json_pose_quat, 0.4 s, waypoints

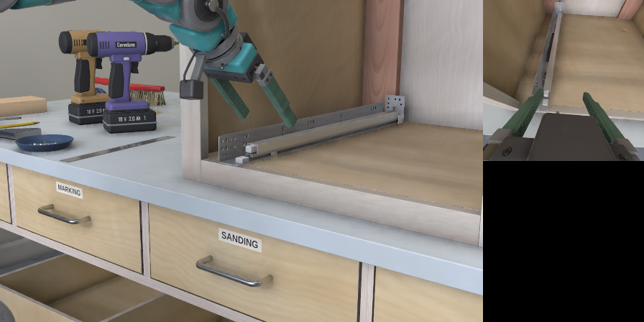R 487 -59 152, 70 3 -71, 0 -100 -4, 80. Camera -270 -666 301, 74 64 -22, 65 -76 0
{"arm": {"position": [0.487, -0.059, 0.152], "rotation": [0.018, -0.925, 0.005, -0.381], "gripper": 0.080}}

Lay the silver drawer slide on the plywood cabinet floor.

{"arm": {"position": [0.446, -0.067, 0.155], "rotation": [0.001, -0.933, -0.001, -0.359]}}
